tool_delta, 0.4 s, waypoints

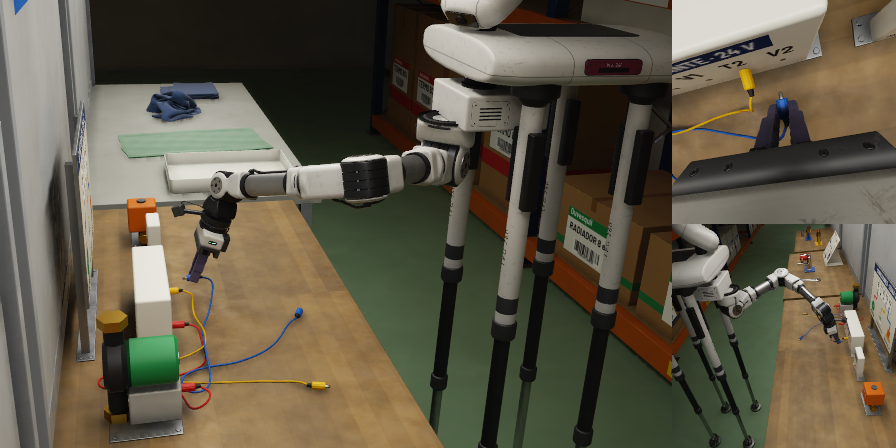R -294 783 1644, -35 93 -8, -24 0 97, 14. Base. Camera 848, 1 37 93, 100 -4 0

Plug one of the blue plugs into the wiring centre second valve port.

R517506517501500498487 B500500500
